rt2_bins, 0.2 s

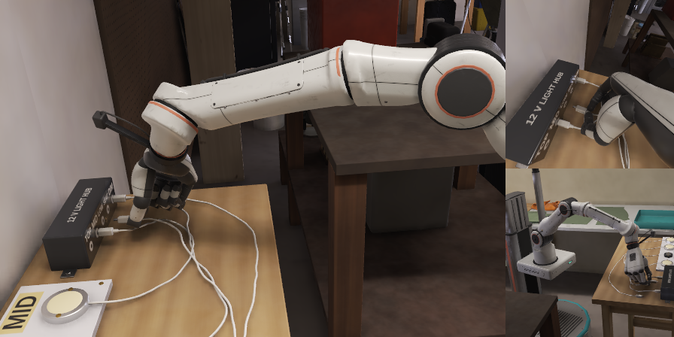R 874 -129 20, 36 25 -90, 22 -96 -18, 0, tips 25 52 155, 26 77 157, 9 64 89, -14 61 80, -31 60 72. Camera 430 604 503, 24 -87 -42, -97 -24 -6

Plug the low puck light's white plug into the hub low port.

0 128 128 129 128 128 128 255 128 128 128 128 128 128 128 128 128 128 128 128 128 128 128
